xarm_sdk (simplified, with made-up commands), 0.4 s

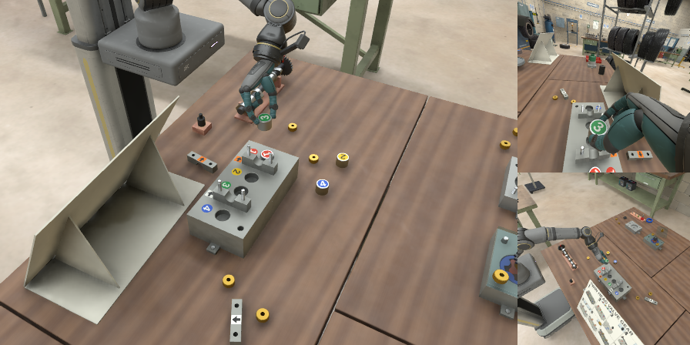R 571 -310 1056, 47 -29 -83, -54 -84 -1, 15, tips 13 20 104, 13 59 105, 5 38 53. Base. Camera 907 -983 1635, -33 63 -70, 89 46 0
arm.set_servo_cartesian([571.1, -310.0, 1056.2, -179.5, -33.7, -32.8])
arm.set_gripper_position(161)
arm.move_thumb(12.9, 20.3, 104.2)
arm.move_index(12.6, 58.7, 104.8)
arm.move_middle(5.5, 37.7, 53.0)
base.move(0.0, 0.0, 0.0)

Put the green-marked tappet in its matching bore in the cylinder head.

arm.set_servo_cartesian([565.9, -393.1, 985.9, -179.7, -33.9, -38.4])
arm.set_gripper_position(5)
arm.move_thumb(13.0, 27.8, 102.7)
arm.move_index(13.7, 49.9, 102.9)
arm.move_middle(5.5, 37.8, 52.9)
